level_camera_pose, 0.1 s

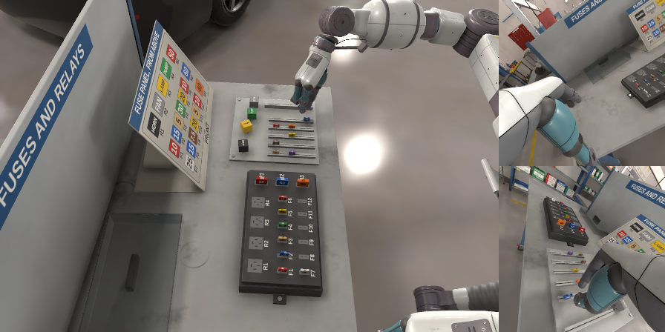R 182 841 926, -7 99 -7, -64 -10 -77, 3, tips 21 41 153, 24 75 155, 8 54 93. L 245 617 154, 0 100 0, 100 0 -4, 119, tips 22 14 152, 30 -130 154, 6 -130 154. Camera 905, 1 77 63, 100 -1 0
R545710482493599493436490423003t500500500i500500500m500500500 L561654289500600500600500496119t500500500i500500500m500500500

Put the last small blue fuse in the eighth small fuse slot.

R547713480496600491456490411002
